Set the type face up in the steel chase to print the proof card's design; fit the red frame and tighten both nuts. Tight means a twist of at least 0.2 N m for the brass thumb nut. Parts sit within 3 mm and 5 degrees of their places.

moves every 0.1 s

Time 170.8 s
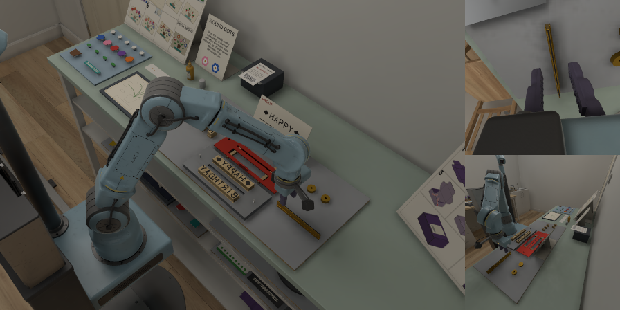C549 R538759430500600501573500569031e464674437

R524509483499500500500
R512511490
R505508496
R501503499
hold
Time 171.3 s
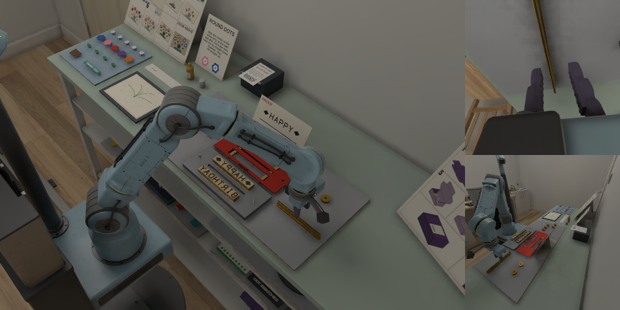C549 R545763425500600500573500569031e471678436

hold
R502491498500500500485
R506483493
R516485482
R526493472e520513476
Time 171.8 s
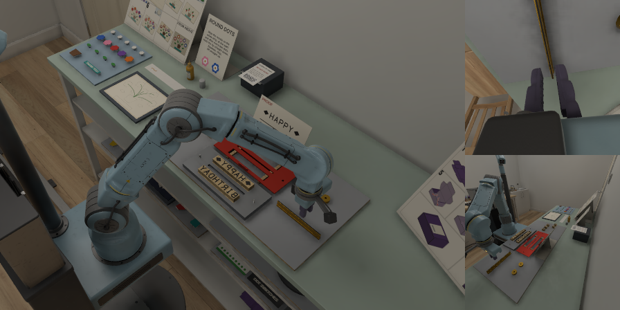C549 R550757420500600500573500569016e473679434

R533500466e526520467
R535503461e529525464
R533506465e527527467
R528507469e523526473
R519509480
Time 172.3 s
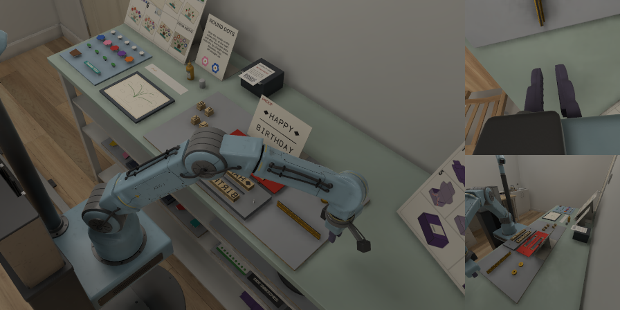C549 R567760402500600500573500568016e487692417

R511511490
R504508496
hold
hold
hold
R497491504
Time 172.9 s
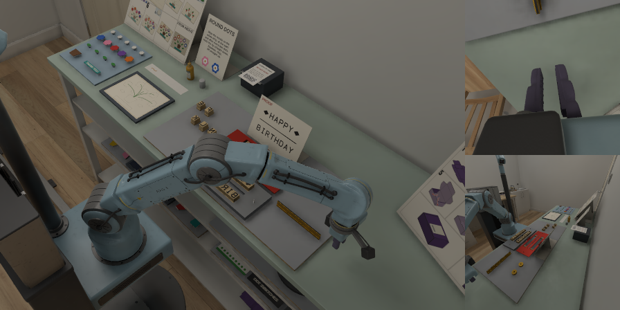C549 R569762400500600500573500569016e490696415

R491483510
R477489524
R467501535
R473509530
R486512515
